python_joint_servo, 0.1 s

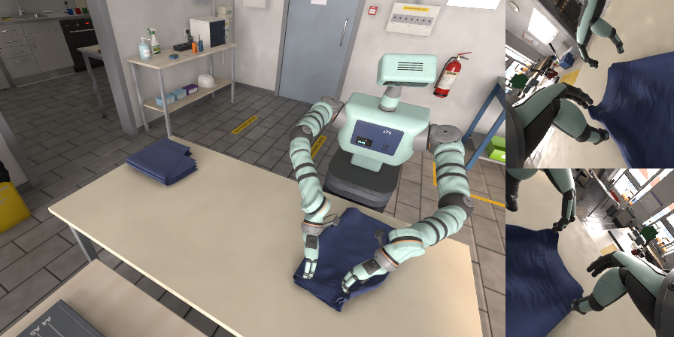R joints 98 27 -97 49 -105 44 -157, 711 -45 80, 2 1 -100, 95 31 2, 57, tips 13 5 104, 18 74 105, 3 74 105. L joints 76 31 -48 54 88 -65 9, 696 95 81, 2 -2 -100, -78 63 -3, 53, tips 13 -7 104, 18 -72 106, 4 -72 105. Torso joints 210. Base. Camera 1228 7 811, -71 -38 -60, -50 86 5
right.servo_j([1.714, 0.467, -1.702, 0.857, -1.838, 0.769, -2.738])
right.gripper.move(0.057)
right.move_thumb(0.013, 0.005, 0.104)
right.move_index(0.018, 0.074, 0.105)
right.move_middle(0.003, 0.074, 0.105)
left.servo_j([1.327, 0.537, -0.831, 0.944, 1.528, -1.139, 0.164])
left.gripper.move(0.053)
left.move_thumb(0.013, -0.007, 0.104)
left.move_index(0.018, -0.072, 0.106)
left.move_middle(0.004, -0.072, 0.105)
torso.move(0.210)
base.move(0.000, 0.000, 0.000)

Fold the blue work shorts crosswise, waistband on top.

right.servo_j([1.700, 0.432, -1.691, 0.790, -1.809, 0.779, -2.796])
left.servo_j([1.378, 0.465, -0.873, 0.838, 1.423, -1.104, 0.313])
left.gripper.move(0.056)
left.move_thumb(0.013, -0.005, 0.104)
left.move_index(0.018, -0.073, 0.106)
left.move_middle(0.004, -0.073, 0.105)
